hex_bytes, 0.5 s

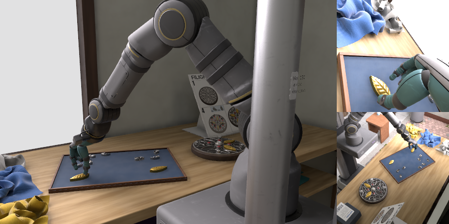R -252 334 792, -1 100 1, -76 -2 65, 21, tips 13 16 104, 13 63 105, 5 37 62. Base. Camera 373, 0 21 98, 100 0 0

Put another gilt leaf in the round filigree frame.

7FA7FF81D7FF7F87FDBD5800800800800800800800800800800800800
